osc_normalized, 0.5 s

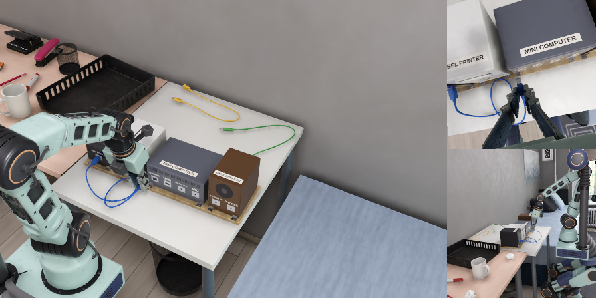R 315 -12 821, 28 1 -96, 4 -100 0, 12. Base. Camera -449 -637 1815, 67 32 -66, 46 -89 4

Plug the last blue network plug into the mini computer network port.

[0.017, -0.007, -0.022, 0.002, -0.014, 0.000, 0.90, 0.000, 0.000, 0.000]
